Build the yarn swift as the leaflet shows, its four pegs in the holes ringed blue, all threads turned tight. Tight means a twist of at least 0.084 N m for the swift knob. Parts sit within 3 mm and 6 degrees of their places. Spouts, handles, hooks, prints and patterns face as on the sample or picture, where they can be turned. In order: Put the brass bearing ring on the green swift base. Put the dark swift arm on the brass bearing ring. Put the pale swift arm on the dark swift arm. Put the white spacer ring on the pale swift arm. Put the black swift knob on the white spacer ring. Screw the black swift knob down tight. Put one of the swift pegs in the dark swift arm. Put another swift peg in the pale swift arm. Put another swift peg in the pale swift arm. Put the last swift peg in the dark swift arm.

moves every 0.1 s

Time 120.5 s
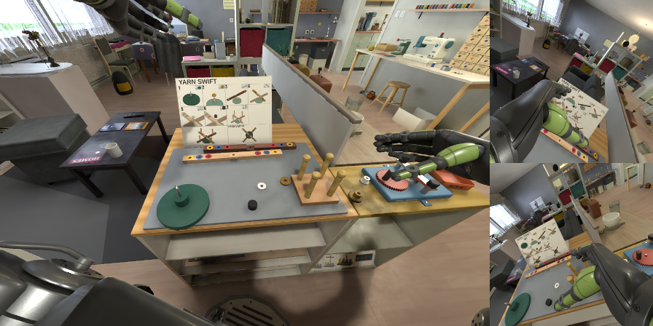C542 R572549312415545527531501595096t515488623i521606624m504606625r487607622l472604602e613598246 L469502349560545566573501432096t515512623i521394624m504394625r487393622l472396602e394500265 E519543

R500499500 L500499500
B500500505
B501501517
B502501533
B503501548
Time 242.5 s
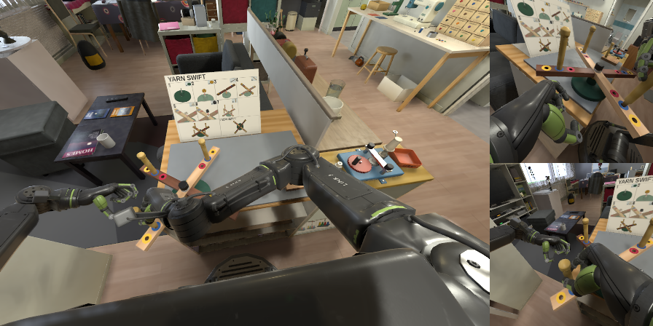C553 R432610288434572478466498594005t518532624i516559625m506545563r490543556l478542551e538584313 L402636303570564468458499409029t516484607i516423607m506457574r490460566l479461559e379587229 E491553

hold
hold
hold
R502499499
R502494499
R501490499
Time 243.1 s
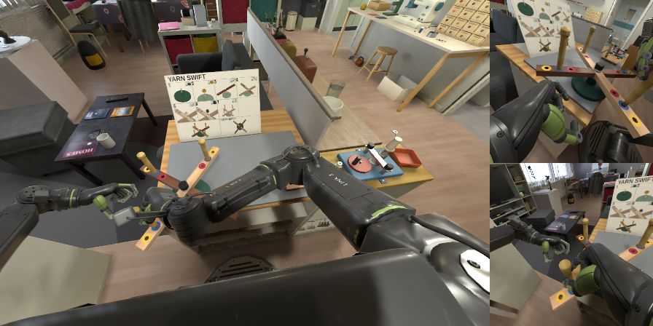C553 R432609288435573478466498594006t517531624i516559625m506545563r490543556l478542551e538584313 L402636303570564468458499409029t516484607i516423607m506457574r490460566l479461559e379587229 E491553

R501488499
R501492499
hold
hold
hold
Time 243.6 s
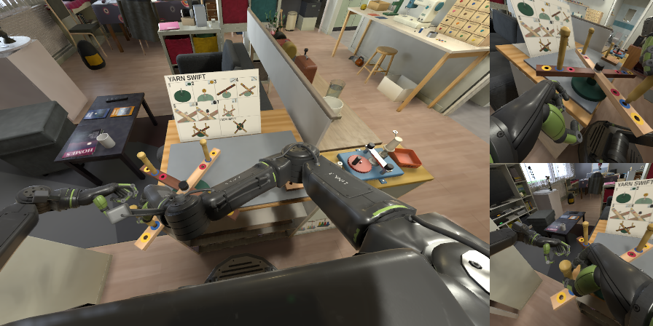C553 R432606288435573478466498594006t517531624i516559625m506545563r490543556l478542551e538583314 L402636303570564468458499409029t516484607i516423607m506457574r490460566l479461559e379587229 E491553

R501500499
R501501499501500500500
R502503500e499499500
R502505500
R501506499
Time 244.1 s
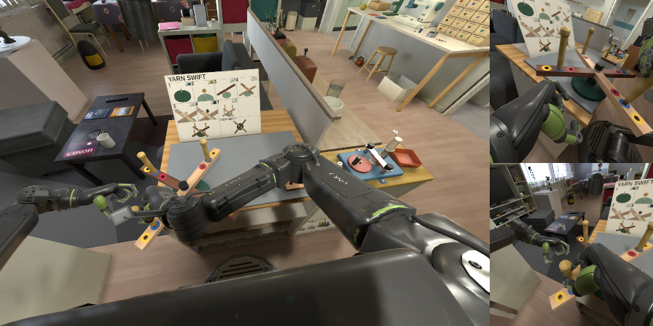C553 R432608288435573479466497594006t517531624i516559625m506545563r490543556l478542551e538583314 L402636303570564468458499409029t516484607i516423607m506457574r490460566l479461559e379587229 E491553

R501506499
R501505499
R501504499
hold
hold
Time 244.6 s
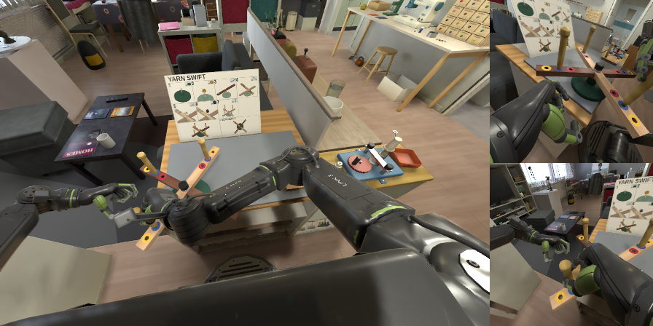C553 R432610288435573479466497594006t517531624i516559625m506545563r490543556l478542551e538585313 L402636303570564468458499409029t516484607i516423607m506457574r490460566l479461559e379587229 E491553

hold
R502502499t501527489i504474488m500500501r500500501l501500501
Rt503539480i507463478
R501503497502500500500t503540479i507462477
R501504495505500499500m500500499r500500499e495507495
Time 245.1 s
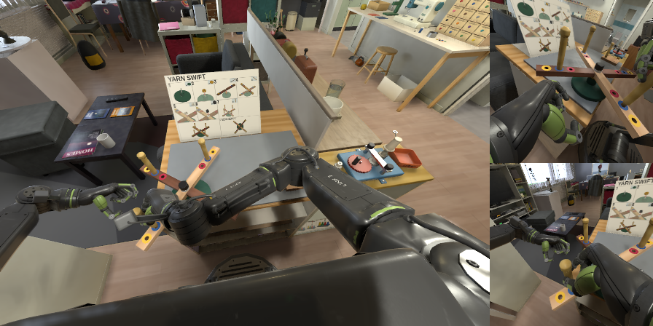C553 R432611288434573480466495594004t517533623i516559625m506545564r490543557l478542552e538585313 L402636303570564468458499409029t516484607i516423607m506457574r490460566l479461559e379587229 E491553

R501506494505500499500l500500499e495511493
R500507494505500499500i508461476e496512492
R501508496e498512492
R501508498502500499500e500512492
R502510500e502513492
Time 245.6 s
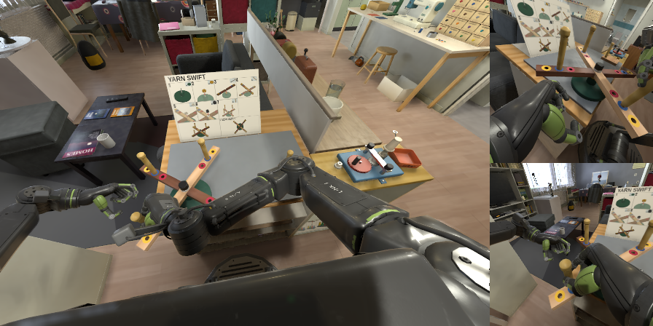C553 R432613287435574485466489593004t517533623i516559625m506545563r490543556l478542551e537591309 L402636303570564468458499409029t516484607i516423607m506457574r490460566l479461559e379587229 E491553

R502510500e502512493
Re501508495
hold
hold
hold
R502506499
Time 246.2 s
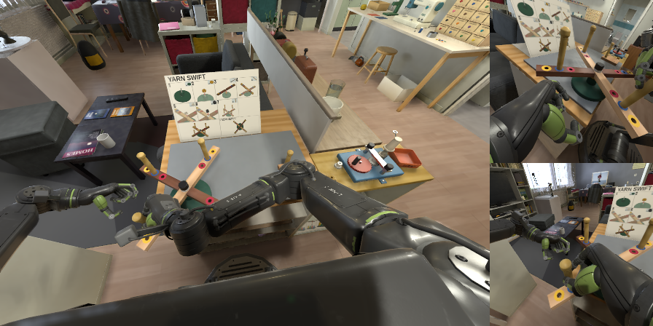C553 R432614287435574485466489593004t517533623i516559625m506545563r490543556l478542551e538594308 L402636303570564468458499409029t516484607i516423607m506457574r490460566l479461559e379587229 E491553

R502507500e501509494
hold
hold
hold
hold
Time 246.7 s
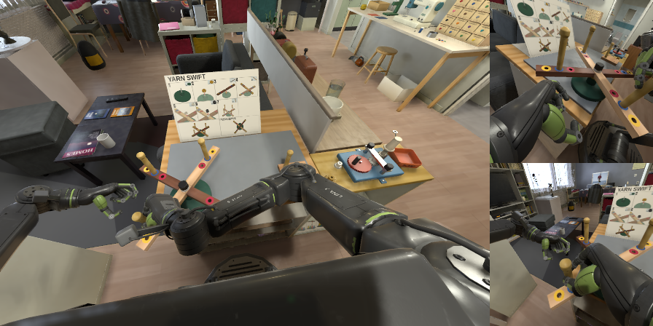C553 R432614287435574485466489593004t517534623i516560625m506545563r490543556l478542551e538595307 L402636303570564468458499409029t516484607i516423607m506457574r490460566l479461559e378587229 E491553

Rt502537481
R501504501497501499500t500522492i504476490
R502497503493501499500t500502499i500498499
R502493504492500500500t500498500i499502500
R502494502495500500500t500497500i499504500
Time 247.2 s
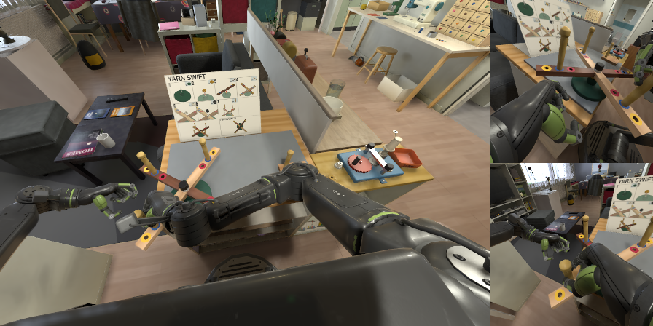C553 R432612288435573479467497594008t517530624i516562625m506545563r490543556l478542551e540595307 L402636303570564468458499409029t516484607i516423607m506457574r490460566l479461559e379587229 E491553

R502497500t500492500i499509500m500500502r500499502l500499501
Rt499485500i500517499m500499505r500498504l500499503
R506497501t499488501i500513500m500499504r500499503l501498506
R516494505t499494500i500506500m500499507r500499506l500500504
R528491511500501501500t499499500m500500506r500499505l500500502e525494508
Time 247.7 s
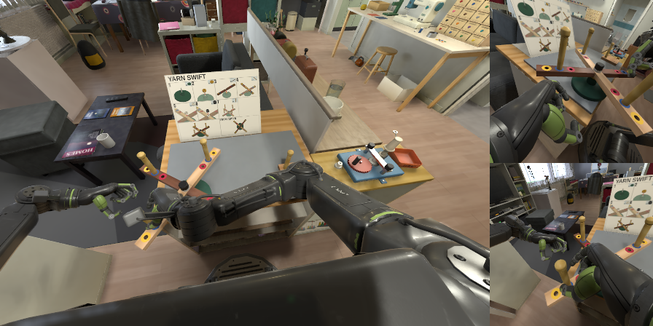C553 R435611289435573479467498594028t516517624i515577625m506544568r490541560l478540555e543595308 L402636303570564468458499409029t516484607i516423607m506457574r490460566l479461559e379587229 E491553

R539492517500502501500m500500506r500500504l500500502e538492510
R545494522500502500500r500500502e547491508
R546496524r500500502e552491504
R546497524500501500500l500500502e554488501
R546498524500502501500e555486497
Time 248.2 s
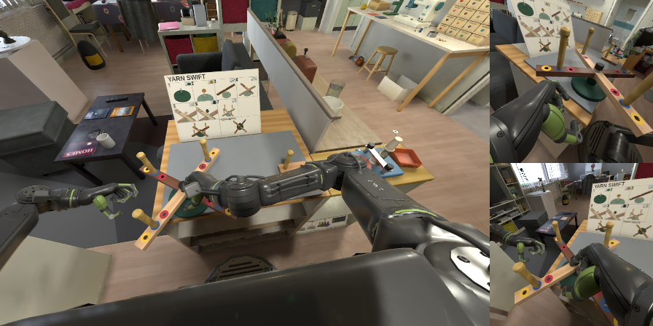C553 R460609303434572481470498595027t515517624i515576625m506544574r490540565l478540558e569590311 L402636302570564468458499409029t516484607i516423607m506457574r490460566l479461559e378587229 E491553

R546498524r500500501e555483492
R546498525500502500500l501499501e554480489
R546498525
R546498524499501500500
R546498525499502500500
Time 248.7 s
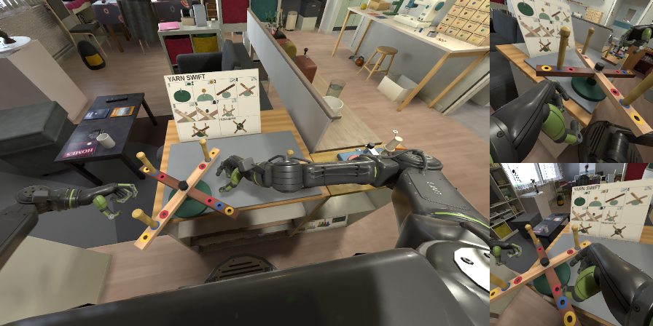C553 R483608316433572482473498596027t515517624i515576625m506544574r490540566l479539560e599579304 L401636302570564468458499409029t516484607i516423607m506457574r490460566l479461559e378587229 E491553

R546498525
R546498524500502500500e538471475
R546498525
R546498525500502500500
R546498525
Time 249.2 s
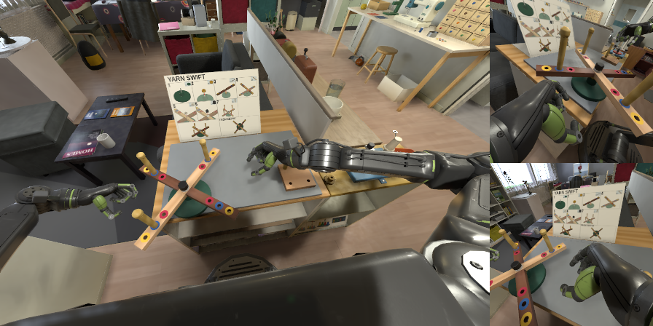C553 R510607332432572485477498597027t515517624i515576625m506544574r490540566l479539560e619564290 L401636302570564468458499409029t516484607i516423607m506457574r490460566l479461559e378587229 E491553

R546498524500501500500
R546498524500502500500
R546499524
R546499525500502500500
R545501525500502501500
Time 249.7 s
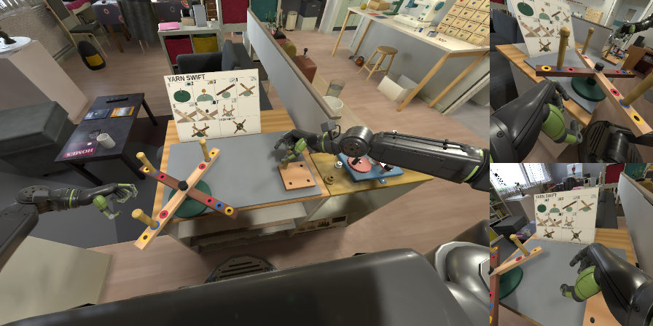C553 R533606345431571488480498598027t515517624i515576625m506544574r490540566l479539560e627555279 L401636303570564468458499409029t516484607i516423607m506457574r490460566l479461559e378587229 E491553

R545506524499502501500
R541513521
R533521517500501500500
R522526511500502500500
R511525504
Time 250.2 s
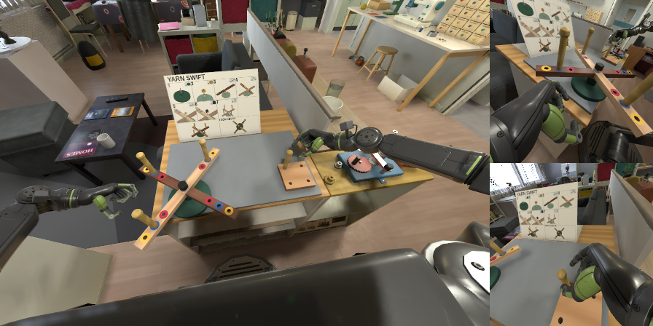C553 R552615356430571489484499599027t515517624i515576625m506544574r490540566l479539560e628557277 L401636303570564468458499409029t516484607i516423607m506457574r490460566l479461559e378587229 E491553

R503519500
R500509499
hold
hold
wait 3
R499499499
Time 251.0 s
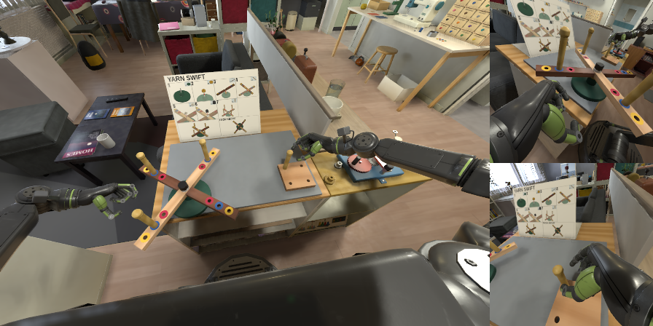C553 R553620357430571490485499599027t515517624i515576625m506544574r490540566l479539560e627559277 L401636302570564468458499409029t516484607i516423607m506457574r490460566l479461559e378587229 E491553

hold
hold
hold
R497502499t500505500i500495500
R493506498
R490510497i500495500
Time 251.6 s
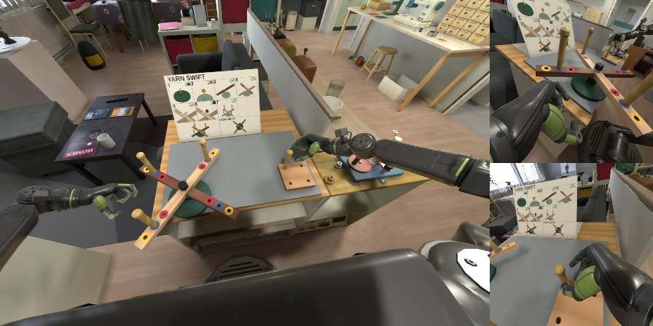C553 R551622356430571490484499599022t515521624i515572625m506544574r490540566l479539560e627560278 L401636302570564468458499409029t516484607i516423607m506457574r490460566l479461559e378587229 E491553

R488511498t500503500i500495500e496502508
R490510498t500503500i500495500
R494506499t500503500i500495500
R497503498501500499500t500503500i500495500
R499500499t500503500i500495500
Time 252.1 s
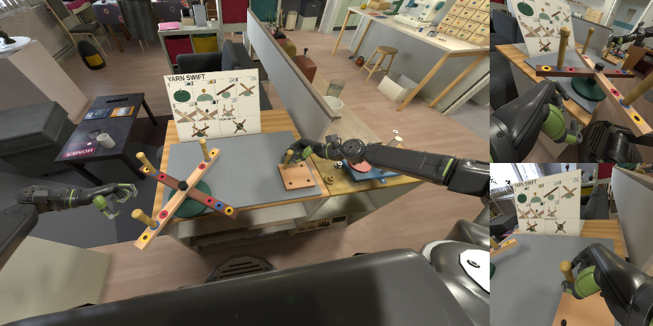C553 R547626356431571490484499599015t515525624i515566625m506544574r490540566l479539560e625561281 L401636302570564468458499409029t516484607i516423607m506457574r490460566l479461559e378587229 E491553

Rt500503500i500495500
Rt499504500i500495500
Rt500504500i501495500
Rt500504500i501495500
Rt500501500i500497499
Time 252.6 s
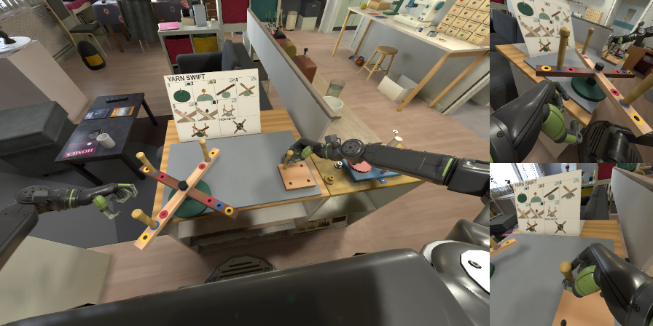C553 R547626356431572490484499599008t515529624i516560626m506544574r490540566l479539560e625561281 L401636302570564468458499409029t516484607i516423607m506457574r490460566l479461559e378587229 E491553

Rt501506498i501492497m500500499r500500498l500500499
Rt501512496i502488495m500500497r500500497l500500497
Rt501515496i502487495l501500497
Rm500500497r500500497
Rm500500497r500500497l501501497
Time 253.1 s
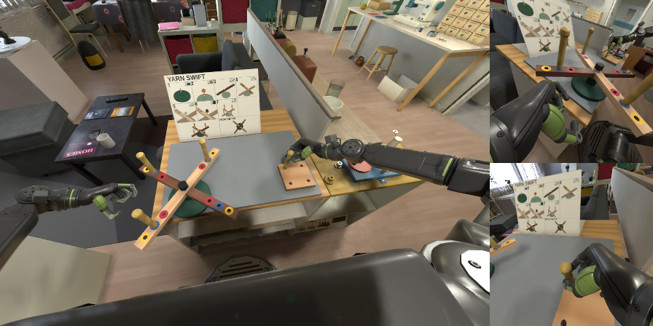C553 R547626356431572490484499599006t515530624i516558625m506544571r490540563l479539557e625561281 L401636302570564468458499409029t516484607i516423607m506457574r490460566l479461559e378587229 E491553

Rt502514496m500500497
R501492499t502516495i503485495m500500497r500500497l500500498
R500480499t502517495m500500497r500500497l500500498
R491474493500498500500m500500497l500500498
R476475482500493500500t502516495m500500497r500501497l500501498
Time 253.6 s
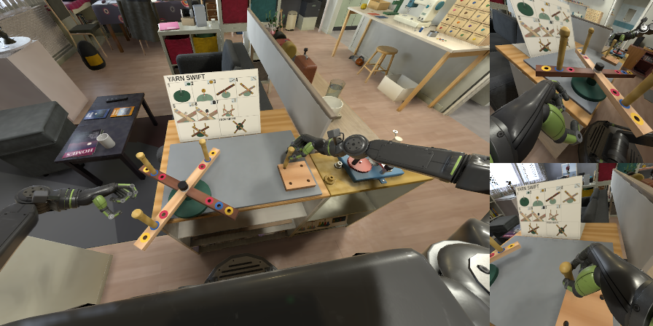C553 R545620355431572489483498599006t515531624i517558626m507544566r491540559l479540553e626558281 L401635302570564468458499409029t516484607i516423607m506457574r490460566l479461559e378587229 E491553

R465480474499489500500
R459485470499488500500i501484493m500501498l500501499
R457488469500487500500m500501498r499501499l500501499e492493516
R456488469500487500500
R457488470500487500500
